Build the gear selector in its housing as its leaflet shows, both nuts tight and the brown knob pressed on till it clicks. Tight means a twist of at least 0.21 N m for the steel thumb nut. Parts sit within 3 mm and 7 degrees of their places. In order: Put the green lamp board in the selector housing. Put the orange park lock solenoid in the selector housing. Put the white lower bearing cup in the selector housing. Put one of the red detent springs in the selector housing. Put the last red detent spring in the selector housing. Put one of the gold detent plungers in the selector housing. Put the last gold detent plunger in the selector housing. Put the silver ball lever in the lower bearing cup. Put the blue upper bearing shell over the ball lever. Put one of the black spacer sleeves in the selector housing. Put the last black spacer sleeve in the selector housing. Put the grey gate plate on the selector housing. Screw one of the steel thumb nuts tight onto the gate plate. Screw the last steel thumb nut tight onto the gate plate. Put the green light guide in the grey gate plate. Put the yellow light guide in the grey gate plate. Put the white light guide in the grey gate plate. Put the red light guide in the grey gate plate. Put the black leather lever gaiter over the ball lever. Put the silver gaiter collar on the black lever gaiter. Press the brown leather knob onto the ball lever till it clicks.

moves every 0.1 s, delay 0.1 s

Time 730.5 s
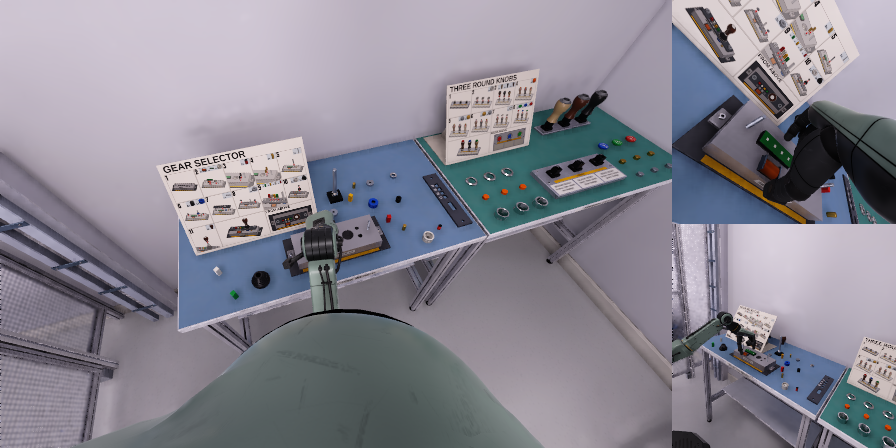C554 R491681364523596513473493596053t519507649i520604650m508552589r487548580e499665252

R500504499
R499508499
R499508499
R500506499
R501503498
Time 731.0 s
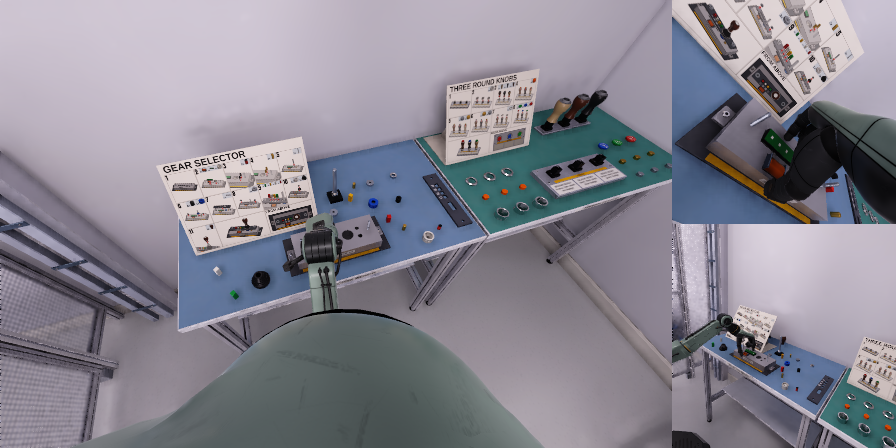C554 R490684364523596513473493596051t519508649i520604650m508552589r487548580e500665251

R501501497
R501500498
R501500498
hold
R500500498
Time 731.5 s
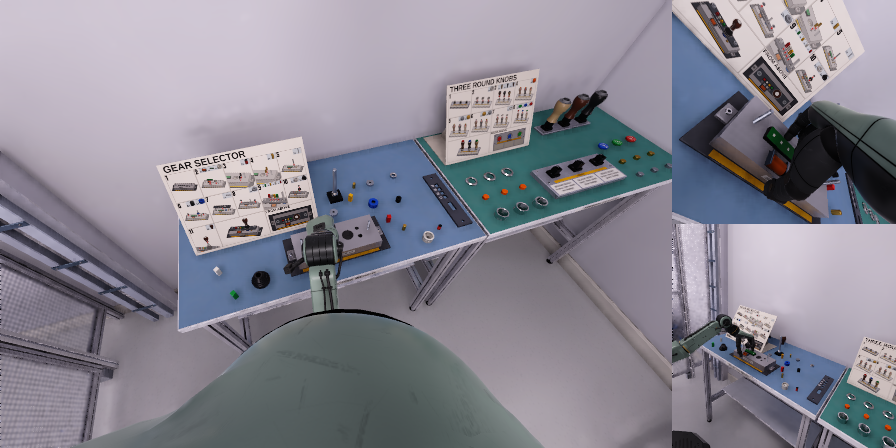C554 R491685362523596513473493596051t519508649i520604650m508552589r487548580e500665249

hold
hold
R500500501i500499500
R500499502
R500497502
R500495502
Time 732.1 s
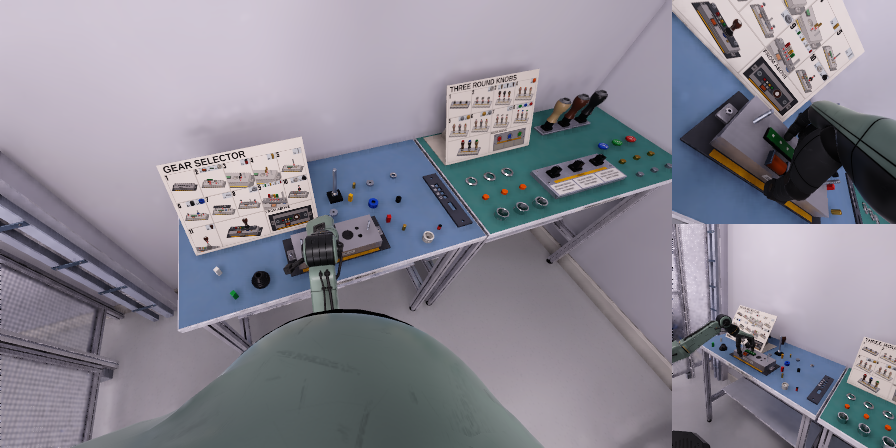C554 R491685363523596513473493596051t519508649i520604650m508552589r487548580e500665249

R499496501
hold
R500499500
hold
hold
hold
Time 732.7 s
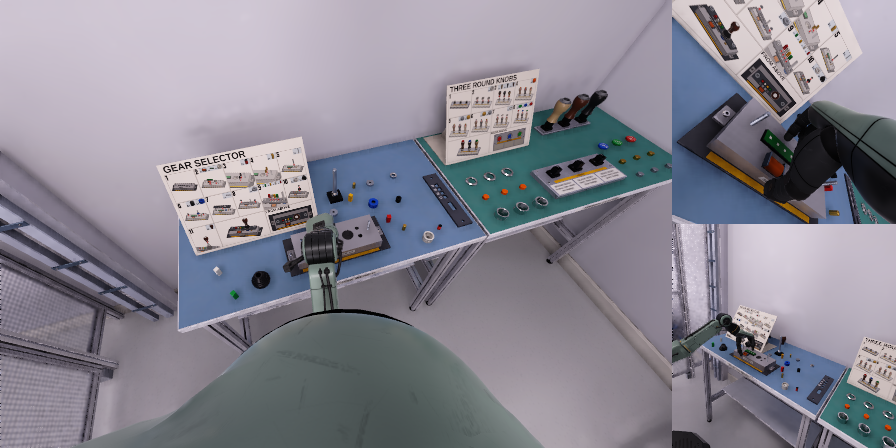C554 R491683363523596513473493596051t519508649i520604650m508552589r487548580e500665250

R508491497500502500500t500504500i500495500
R518483493500504501500t500507500i500492500
R533484492499508503500t500510500i500489500
R548489493498512504500t500511500i500495500
R556493497499513505500t500504500i500495500
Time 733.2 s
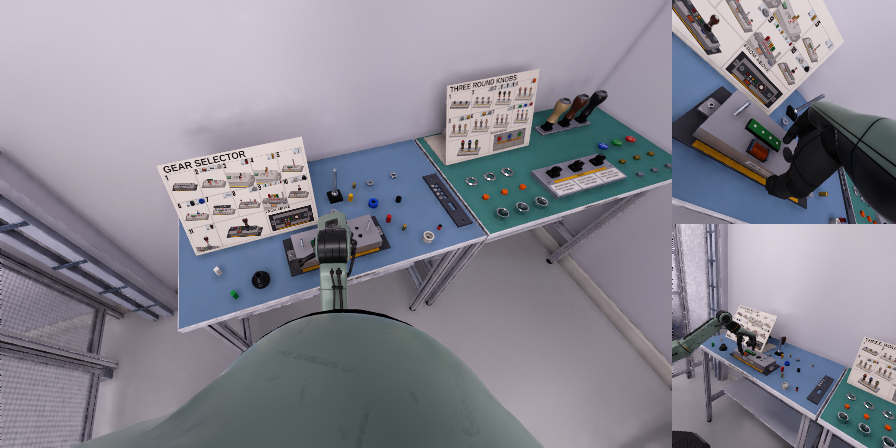C554 R502677360521597511482493598038t519516649i520594650m508552589r487548580e500665251

R558496501499513505500t500503500i500496500
R559498504499514504500t500499500i500498500
R558499507499514504500t501506500i501494500m500500498r500500498
R558499510500513504500t500501500i500499500m500501500r499500500
R558500512500513504500t500503500i500497500r499500500
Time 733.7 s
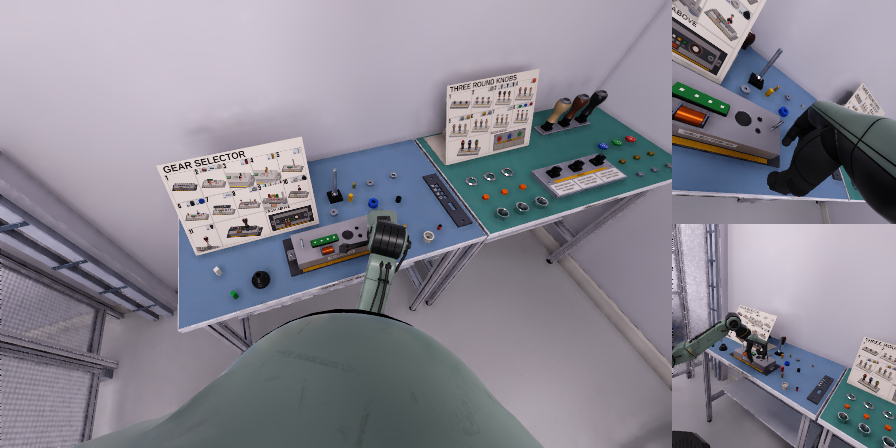C554 R533675362513599505508494600030t520522649i520589650m508552588r487548579e504665257

R557501514500513504500t500499500i499502500m500500501r500500501
R556502516501512503500m500500501
R555503519501512503500
R553505521501512503500
R546508521502510503500
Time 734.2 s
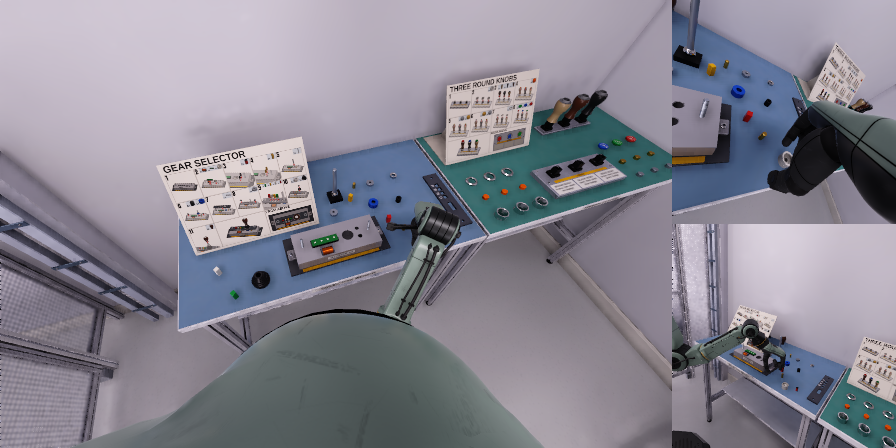C554 R564677370505600503531495595031t520522649i520590650m508553590r486548580e515661271

R537512520502508502500
R522515514
R509517507
R501512502
R499505500
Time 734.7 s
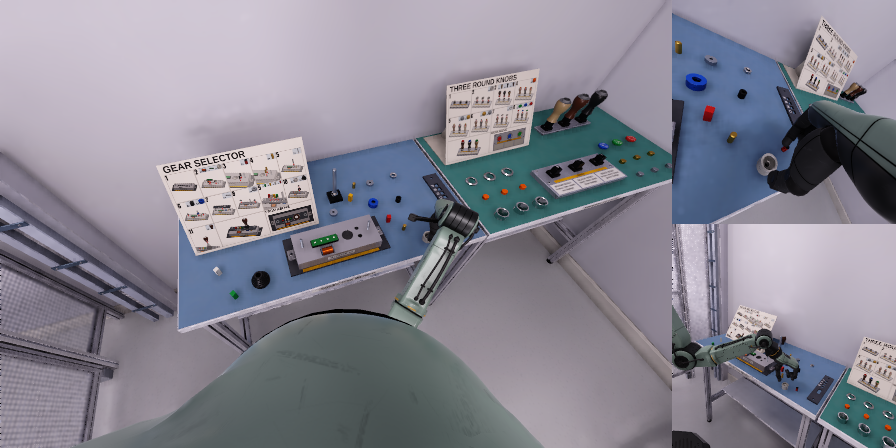C554 R578684377502600504540495592031t520522649i520590650m508553590r486548580e523657279

hold
R500501501
hold
hold
hold
R499508501500501500500
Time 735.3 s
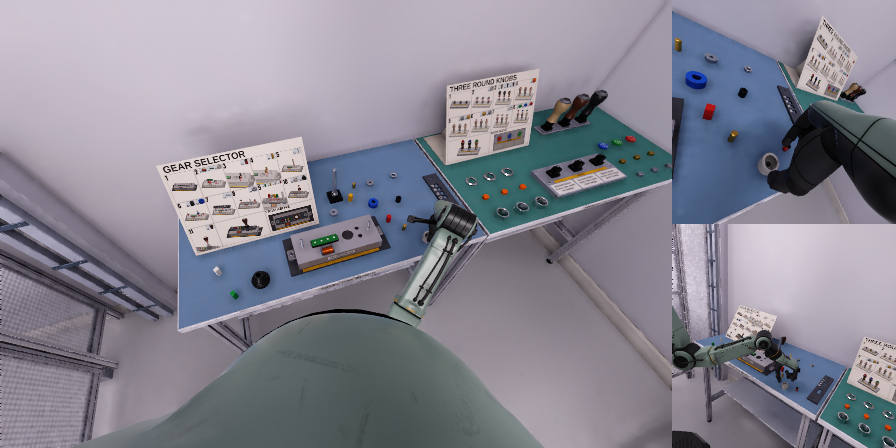C554 R578685377502600505540495592031t520522649i520590650m508553590r486548580e523657278

R498515501
R499515501
R500510501
R500508500
R500507500
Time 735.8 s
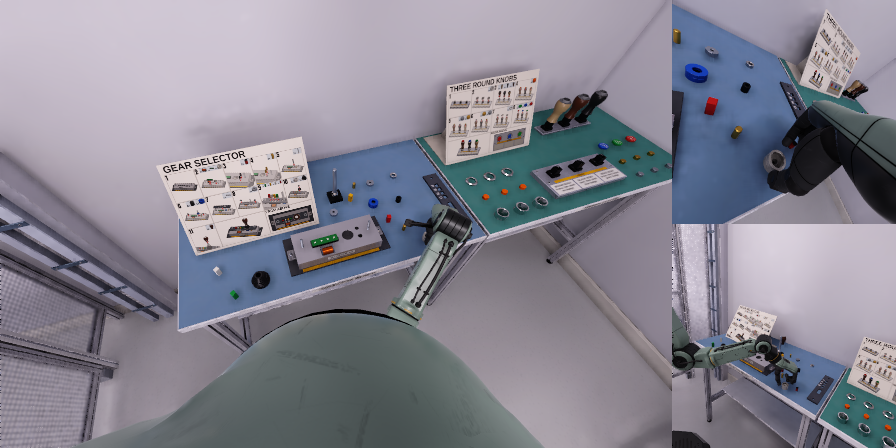C554 R577691378502600505541495591031t520522649i520590650m508553590r486548580e522658277

R500505500
hold
R499501499
hold
R500501500
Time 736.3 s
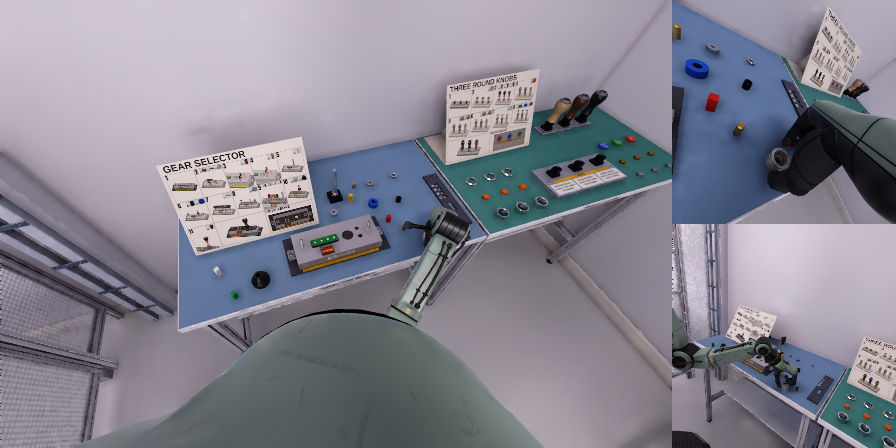C554 R577693378502600505541495591031t520522649i520590650m508553590r486548580e521658277

hold
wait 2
Rt500504500i500497500
Rt500505500i500496500
Rt500505500i500496500
Rt500504500i500496500
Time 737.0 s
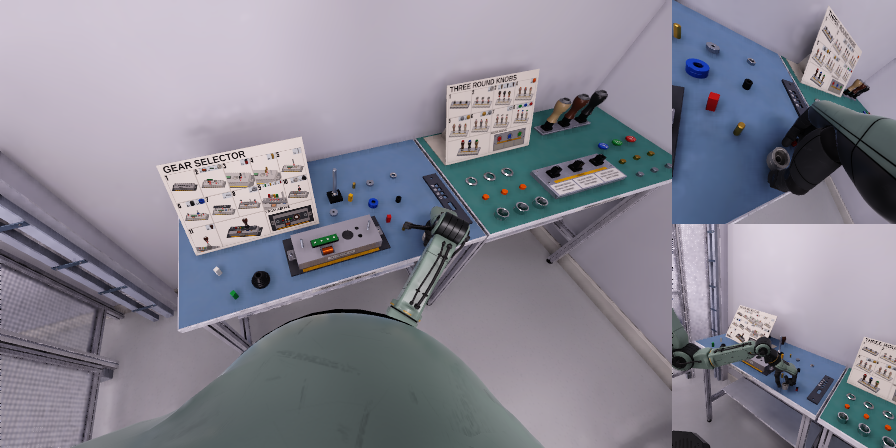C554 R577693378502600505541495591029t520524649i520589650m508553590r486548580e521658277

Rt500504500i500496500
Rt500504500i500496500
Rt500504500i500496500
Rt499504500i500496500
Rt499504500i500495500
Rt500502499i500497499
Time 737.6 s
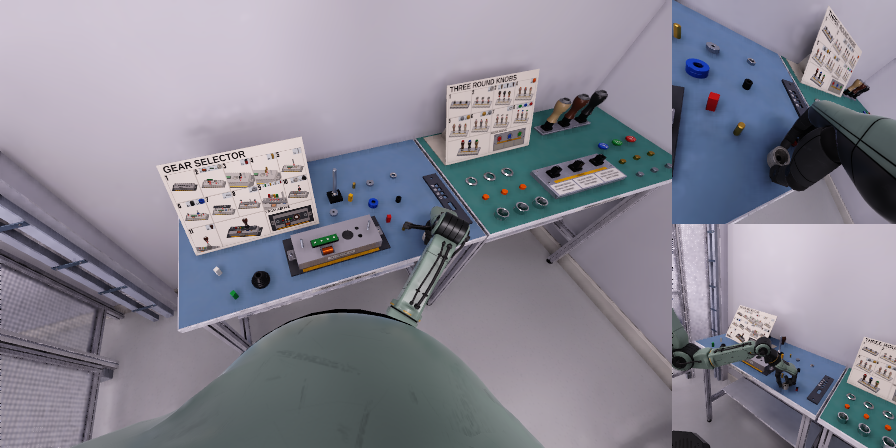C554 R577693378502600505541495591018t520531649i520583650m508553590r486548580e521658277

Rt501508498i501492498m500500497r500500498
Rt502514496i502487496m500500496r500500496
Rt502515496i502486497
Rt502515496m500500496r500500496
R500497500m500500496r500500497
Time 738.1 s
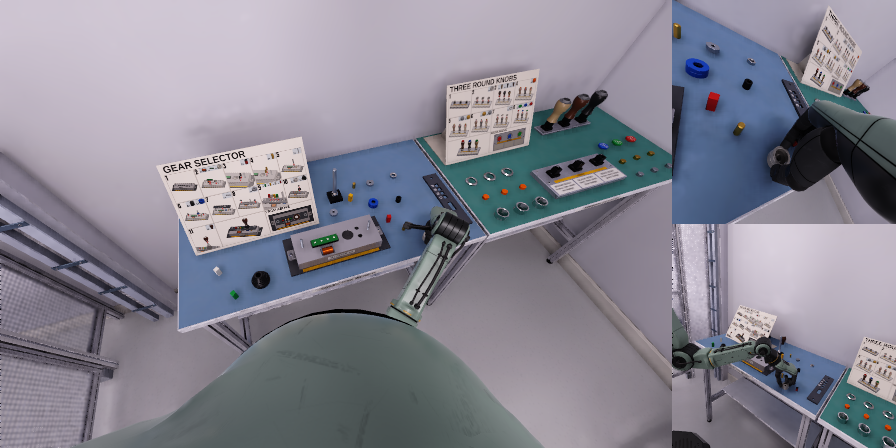C554 R577693378502600505541495591016t520533648i520581649m508553586r487549576e521658277

R500492500m500500496r500500497
R500491500i502485496m500500496r500501497
hold
Rm500500496r500501497
hold
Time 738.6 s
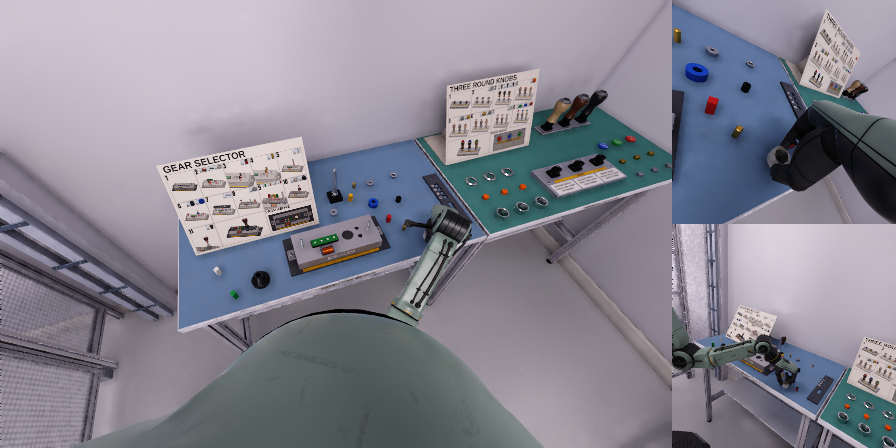C554 R577690378503600505541495591015t520533648i520581650m508553580r486549572e522658277

Rt501514497m500501497r500501497
R500498500
R500494500e500494500
R500488500i502486497m500500499r500501499e500487500
R500482500e500481500
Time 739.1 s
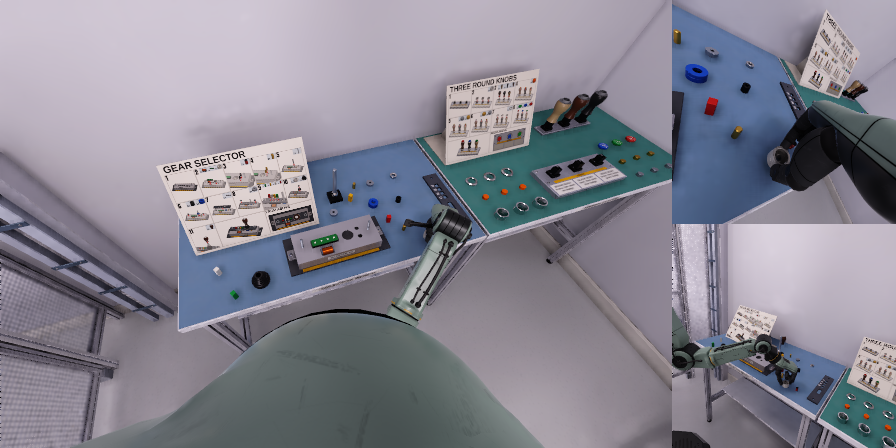C554 R577690378502600505541495591016t520533648i520581650m508554576r486551568e522657277

R500478499e501479500
R500473500e501478501
R500474500e501479501
R500478500e501480501
R500482500500500501500e500481500
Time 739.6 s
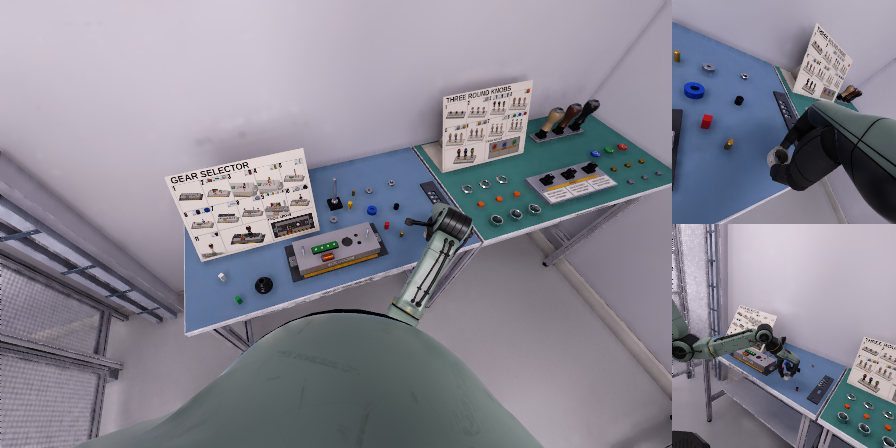C554 R577688378503600505541494591016t520533648i520581650m508554576r486551567e522658278

R500481500e500480500
R500480500e500480500
R500481500e500480500
R500481500e499480500
R500479500e500480500
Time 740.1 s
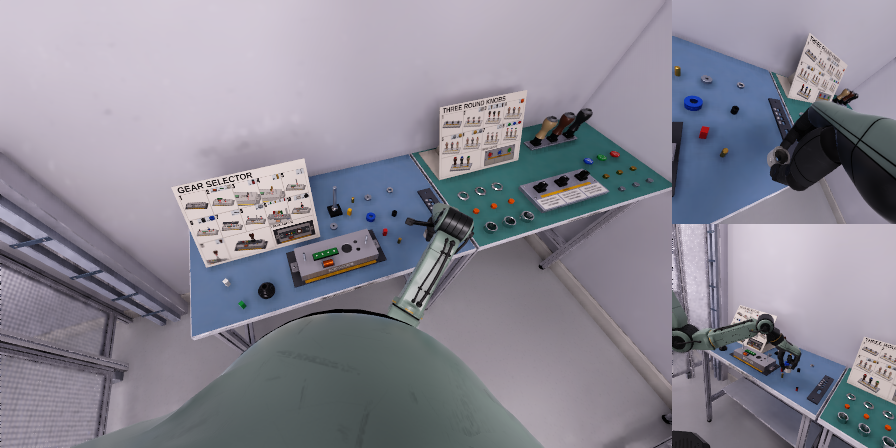C554 R577689378502600505541495591016t520533648i520581650m508554576r486551567e522658278

R500480500e500480500
R500480500e500480500
R499480500e499480500
R499481500e499480500
R500484500e499480499
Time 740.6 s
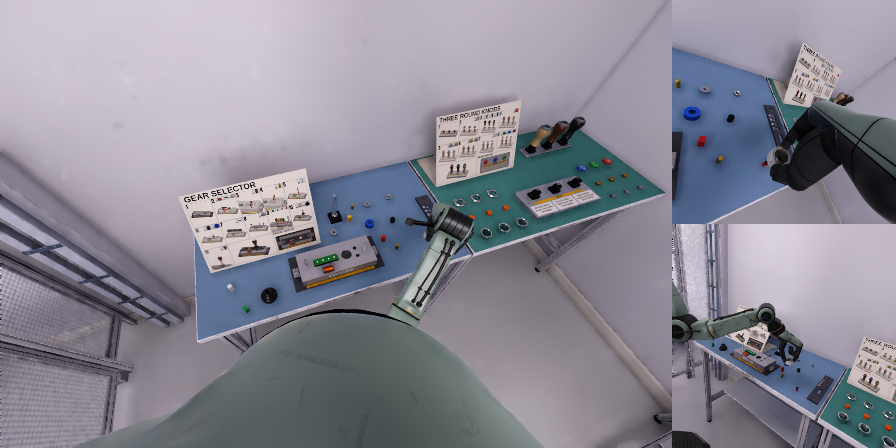C554 R577689378502600505541495591016t520533648i520581650m508554576r486551567e522658278

R500489500e499483499
R500495500
hold
hold
hold
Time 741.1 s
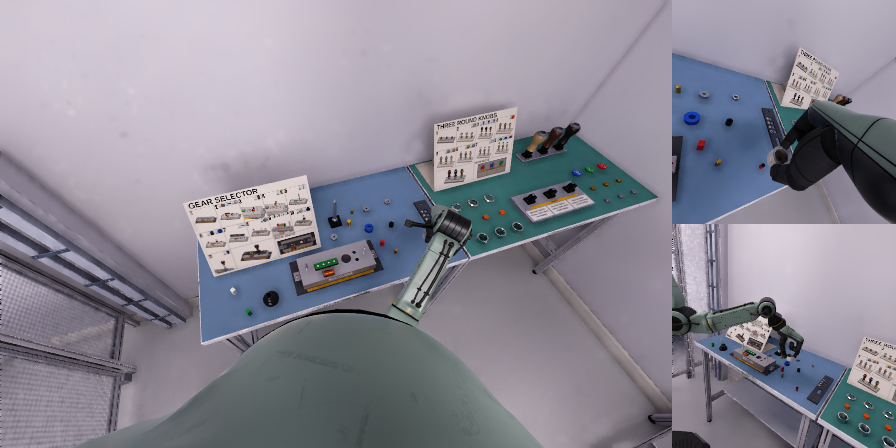C554 R577691378502600505541495591016t520533648i520581650m508554576r486551567e522658277

hold
R488501499500498500500
R474503499500496500500
R460506498500494499500
R450507498500492499500
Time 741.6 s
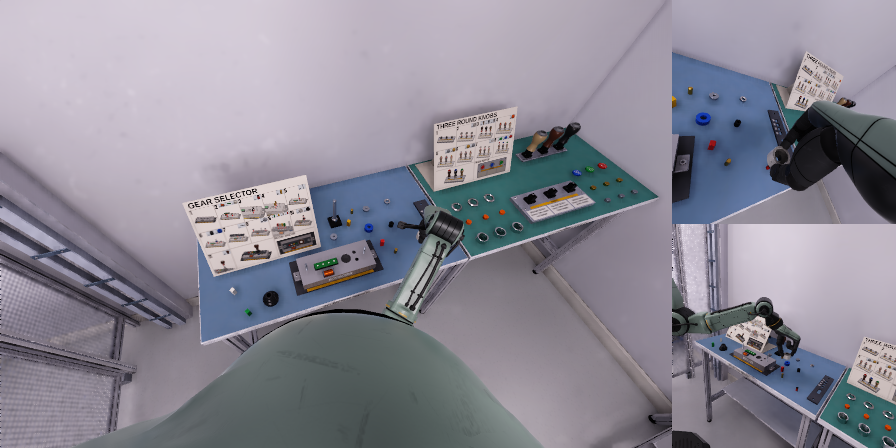C554 R572691378502600505538495592016t520533648i520581650m508554576r486551567e519659275

R446509497500491500500
R446510498500491501500
R445511498500491501500
R445512498500491500500
R446514498500491500500
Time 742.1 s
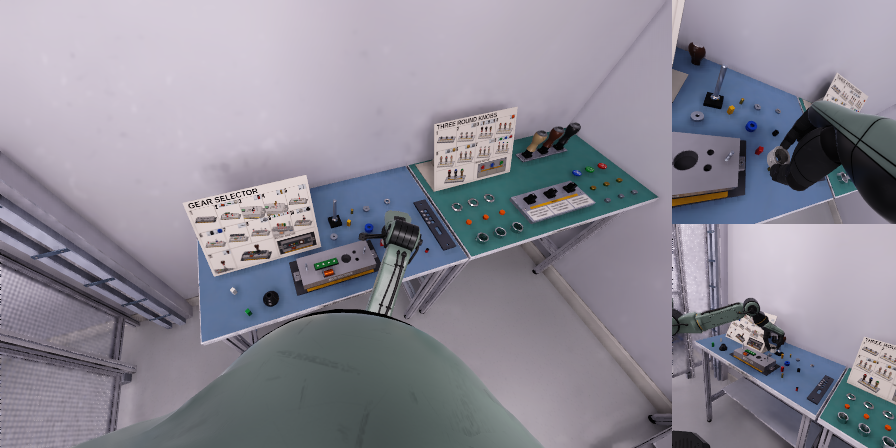C554 R540697376502600505521494598016t520533648i520581650m508554576r486551567e508663266

R446516498500491501500
R449521498500492501500
R455528498500493501500
R468533498500494501500
R481535499
